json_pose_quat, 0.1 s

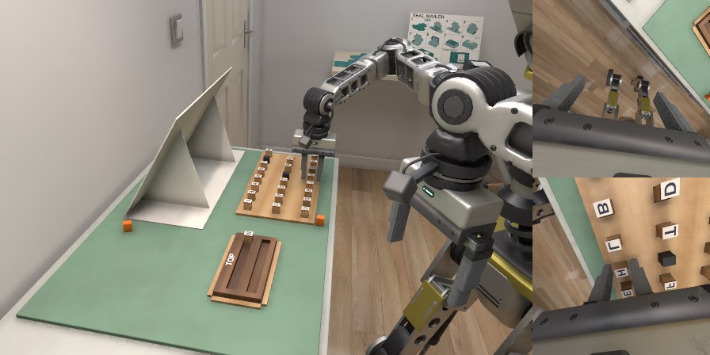R 260 -427 39, 0 0 -100, 87 -50 0, 29. L 381 135 238, 0 0 -100, 0 -100 0, 110. Base. Camera 703 431 570, -30 -82 -49, -95 32 3
{"right": {"position": [0.260, -0.427, 0.039], "rotation": [0.001, 0.866, 0.500, 0.000], "gripper": 0.029}, "left": {"position": [0.381, 0.135, 0.238], "rotation": [0.000, 1.000, 0.001, 0.000], "gripper": 0.110}, "base": [0.000, 0.000, 0.000]}

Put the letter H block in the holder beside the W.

{"right": {"rotation": [0.001, 0.866, 0.501, 0.000]}, "left": {"position": [0.381, 0.135, 0.237]}}
